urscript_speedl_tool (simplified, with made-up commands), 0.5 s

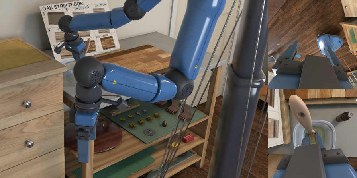R -205 730 1702, 24 92 31, 78 0 -62, 22. L -85 618 860, 0 100 0, 7 0 100, 94. Base. Camera 1626, 3 45 89, 100 -7 0

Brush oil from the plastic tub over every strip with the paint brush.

right: speedl(in_tool([0.080, 0.011, -0.149, 0.01, 0.02, 0.03]), a=5)
right: rq_move(255)
left: speedl(in_tool([0.000, 0.000, 0.000, 0.00, 0.00, 0.00]), a=5)
left: rq_move(0)
set_base([0.000, 0.000, 0.000])
